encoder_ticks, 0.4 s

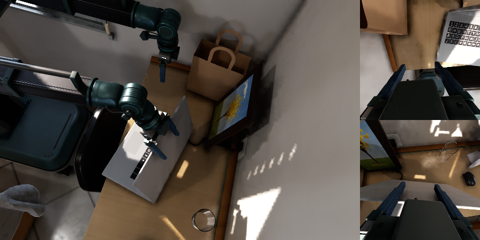R joints -6 164 164 -9 -62 20, 889 -123 221, 47 -10 -88, -21 -98 -1, 80. L joints 0 171 171 0 -90 0, 794 170 192, 0 0 -100, 0 -100 0, 80. Torso joints 702. Camera 918 -363 993, -2 40 -92, 96 25 9
1985,164,164,1945,1338,2276,80,2048,171,171,2048,1024,2048,80,702

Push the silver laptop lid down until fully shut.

1965,132,132,1936,1329,2296,80,2048,171,171,2048,1024,2048,80,702
